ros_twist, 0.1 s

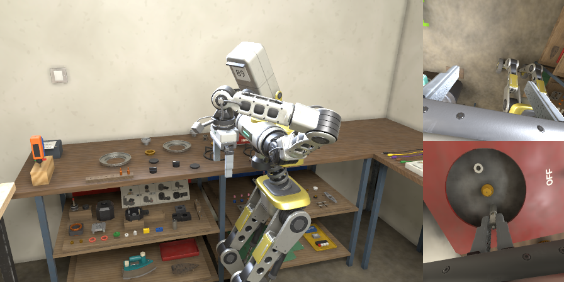R -114 -758 86, 0 0 -100, 6 100 0, 10. L 321 346 344, 0 0 -100, 0 -100 0, 110. Base. Camera 612 1277 789, -25 -90 -35, -96 26 1

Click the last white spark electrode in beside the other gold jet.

right_twist: {linear: {x: 0.000, y: 0.000, z: 0.000}, angular: {x: 0.00, y: 0.00, z: 0.00}}
right_gripper: {position: 0.000}
left_twist: {linear: {x: 0.000, y: 0.000, z: 0.000}, angular: {x: 0.00, y: 0.00, z: 0.00}}
left_gripper: {position: 0.110}
cmd_vel: {linear: {x: 0.000, y: 0.000}, angular: {z: 0.00}}
